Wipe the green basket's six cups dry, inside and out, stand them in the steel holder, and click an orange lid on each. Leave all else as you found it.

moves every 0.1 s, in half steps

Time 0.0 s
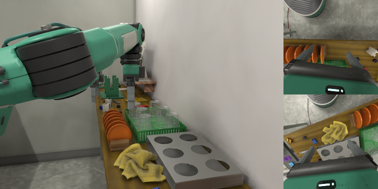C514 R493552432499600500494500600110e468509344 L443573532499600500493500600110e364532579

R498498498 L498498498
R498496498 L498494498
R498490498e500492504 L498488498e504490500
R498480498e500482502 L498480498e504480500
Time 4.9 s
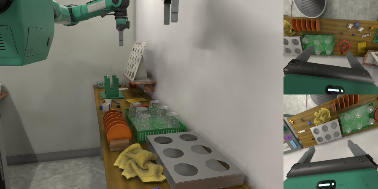C514 R529487463499600500491500600110e504443372 L476508562499600499490501599110e394466604

B533519504
B523514503
B512508501
hold
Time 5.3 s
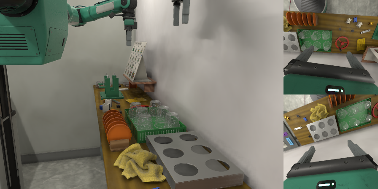C514 R537487470499600500490500600110e514443380 L484508569499600499489501599110e402466612

hold
hold
hold
hold
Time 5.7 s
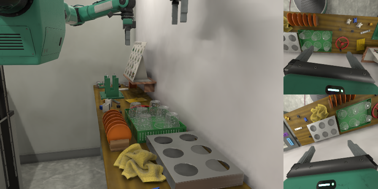C514 R536486469500600500490500600110e514443381 L482507568499600500489500599110e403466612

hold
hold
hold
hold
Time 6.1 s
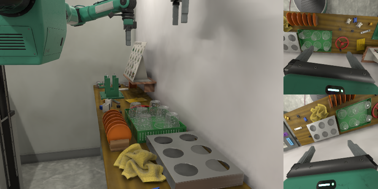C514 R536486470499600500490500600110e514443381 L483508568499600499489500599110e403466612

hold
hold
R496502502502502502500
R491506509506504504500
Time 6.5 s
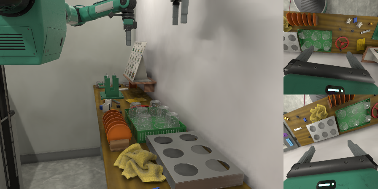C514 R536487471498600501491499600110e515444381 L483508568499600499489500599110e403466612

R483510515511508507500e502510498
R476512524517512511500e504514500
R472514530519516517500e504520498
R467518537524520520500e506526498
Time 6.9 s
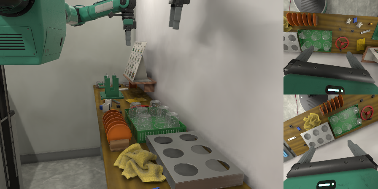C514 R531490477489598514503486599110e515447380 L483508568499600500489500599110e403466612

R461516545526524524500e506530496
R458512551528530530500e506532494
R454508555531534538500e505538492
R450498558533538544500e505542490
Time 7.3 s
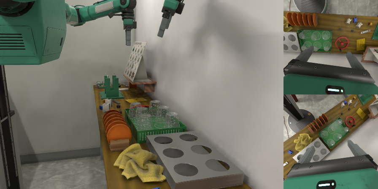C514 R522493489472587540532469590110e516453378 L483508568499600499489500599110e403466612

R450490558532542550500e505548490
R454482559530546560500e503548486
R462472559529550568500e501550486
R472464554527554574500e501556486 Le504500500
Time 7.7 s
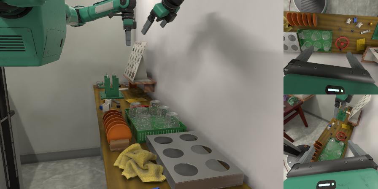C514 R514490501459563566569474568110e517463375 L483508568499600500489500599110e403467612

R484458549524556582500e501558484
R499454540523556591500e497560484 Le504492500
R518460531519556599500e495568484
R536464521517554603500e493562486
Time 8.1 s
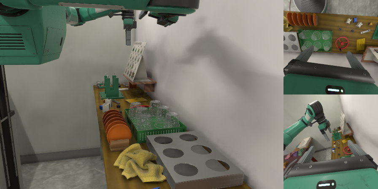C514 R515480512467517593591534526110e516475371 L483508568499600499489500599110e403466612

R551480512516554607500
R568494501514554613500
R577514486514552615500
R582538474514552615500
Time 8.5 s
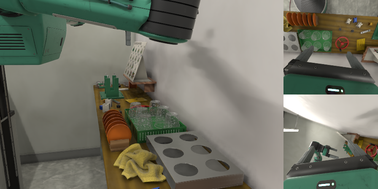C514 R531481512505494600537593504110e514488366 L483508568499600499489500599110e403466612

R582562464513552617500
R573586455513552617500e479560481
R562608445512552613500e477556482
R547626434510554612500e475554482
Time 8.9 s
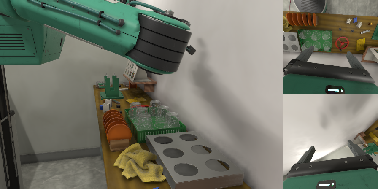C514 R545499503541505591462592512110e509501362 L483508568499600499489500599110e403466612

R529638428508556608500e475550482
R508648421504558604500e475548484
R488650417501558598500e473546484
R468646414499558590500e471544484
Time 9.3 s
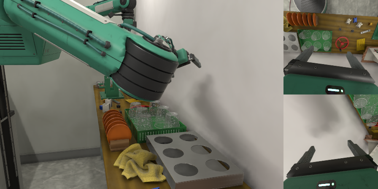C514 R546536484558549565419532548110e502513357 L483508568499600499489500599110e403466612

R449638411494558585500e471542486
R434626413492556577500e473538488
R422612415487554569500e473534488
R416596418485550563500e475530490
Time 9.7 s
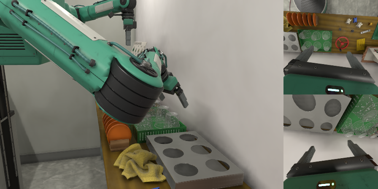C514 R531563465542583538440494580110e495522353 L483507568499600499489500599110e403466612

R414580422482546555500e477526490
R417564428479540548500
R421548436479534542500
R428538441481530536500
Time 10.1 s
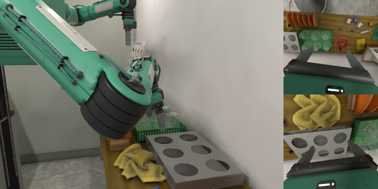C514 R512576449518597515469491595110e490527350 L483508568499600499489500599110e403466612

R436528448482524529500
R447518458484520523500
R458512467487516517500
R468508474491512513500
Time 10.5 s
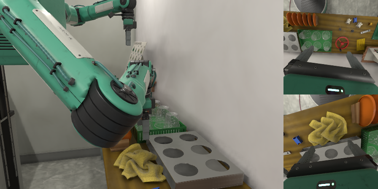C514 R502580442504600503483497599110e486531349 L483508568499600499489500599110e403466612

R479506481493506509500
R489502491496502504500
hold
hold
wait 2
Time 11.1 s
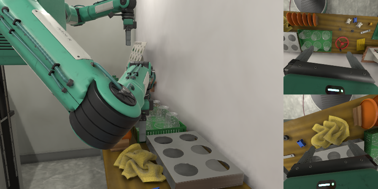C514 R500581440500600500486500599110e485531349 L483508568499600499489500599110e403466612

R498498498
R498496496
hold
hold
hold
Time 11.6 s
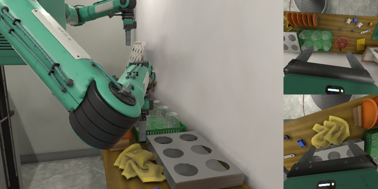C514 R500581439500600500486500599110e485531348 L483508568499600499489500599110e403466612

L501508486500504500500
L508522471500508500500
L517540453500514500500
L521556436500520498500
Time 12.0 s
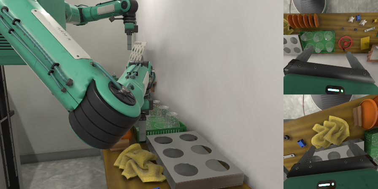C514 R500581439500600500486500599110e485531348 L486515561499600499497501600110e408465612

L523564426500520498500
L525566426500516500496
L525566428500514500500
L523568428500510498497e585500482
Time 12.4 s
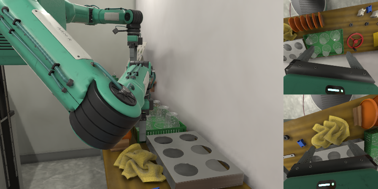C514 R500581439500600500486500599110e485531348 L492530545499600500509500600103e424465610

L521568428500506498500
L521568428500502498495
R498500498 L523570430500498498500
L523570432500496498494
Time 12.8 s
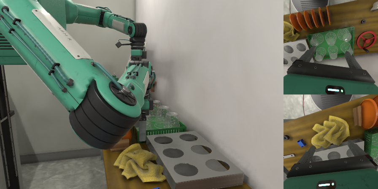C514 R500581439500600500486500599110e485531348 L497546530500600501510499600092e443468604

L523570434498492500500e581528460
L521572434498488500494e579528456
L521572434500484498500
L521572434500482498493
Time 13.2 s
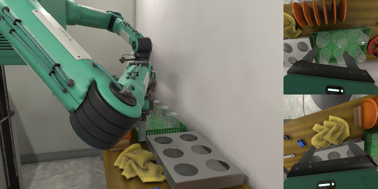C514 R500581439500600500486500599110e485531349 L503563516500600500500500600079e461475594

L519572436500480498500
L518568441500478498497
L515550455500484500500
L508530471500490500500
